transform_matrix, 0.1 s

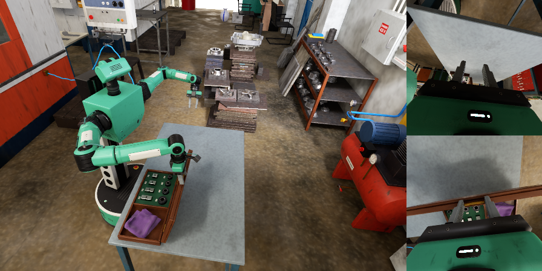R 688 -322 1033, 12 3 -99, 26 -97 0, 50. L 402 422 952, 15 -57 -81, 97 26 0, 41. Base. Camera 1045 -1007 1899, -28 74 -62, 92 38 4
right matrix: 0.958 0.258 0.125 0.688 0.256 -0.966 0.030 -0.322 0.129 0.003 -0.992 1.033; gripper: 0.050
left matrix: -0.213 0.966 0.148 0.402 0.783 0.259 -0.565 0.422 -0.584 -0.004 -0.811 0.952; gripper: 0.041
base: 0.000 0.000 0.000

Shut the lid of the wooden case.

right matrix: 0.958 0.258 0.124 0.687 0.256 -0.966 0.030 -0.321 0.127 0.003 -0.992 1.028; gripper: 0.043
left matrix: -0.213 0.966 0.147 0.402 0.783 0.259 -0.565 0.422 -0.584 -0.005 -0.812 0.952
